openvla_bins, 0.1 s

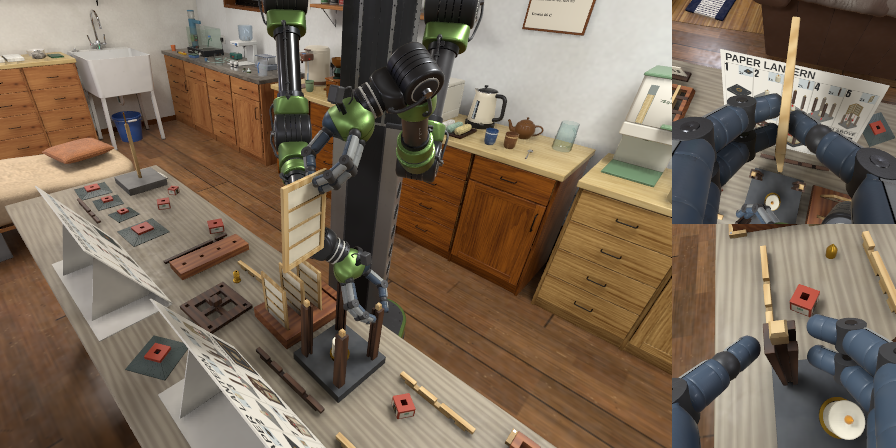R 88 195 859, 47 87 -12, -75 33 -57, 31, tips 0 -25 145, 12 24 147, -12 23 147. L -29 -71 620, -45 87 -19, -81 -31 50, 0, tips 0 9 145, 12 -8 146, -12 -8 146. Base. Camera 795, 4 -84 -54

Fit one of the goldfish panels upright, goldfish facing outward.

128 126 127 128 128 128 65 128 128 128 128 128 128 128 128 128 128 128 128 128 128 128 0 128 128 128 128 128 128 128 128 128 128 128 128
